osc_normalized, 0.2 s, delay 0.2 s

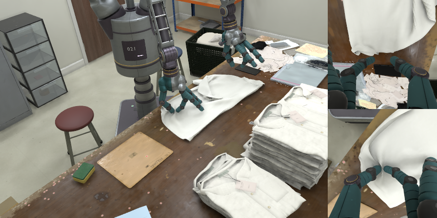R 581 232 790, 2 1 -100, -2 100 1, 6, tips 0 -18 231, 37 149 219, 0 16 233, -37 151 218. L 257 658 863, 20 17 -97, -74 -62 -26, 53, tips 0 42 232, 37 -164 207, 0 -39 235, -37 -164 207. Camera 1999 247 1851, -80 -4 -60, 2 99 -10

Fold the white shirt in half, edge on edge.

[0.020, 0.012, 0.106, 0.069, 0.000, 0.000, 1.00, 0.000, 0.068, -0.035, 0.000, -0.047, 0.034, 0.000, -0.095, -0.048, 0.000, -0.051, 0.034, 0.000, 0.000, 0.000, 0.000, 0.000, 0.000, 0.47, 0.000, 0.000, 0.000, 0.000, 0.000, 0.000, 0.000, 0.000, 0.000, 0.000, 0.000, 0.000]
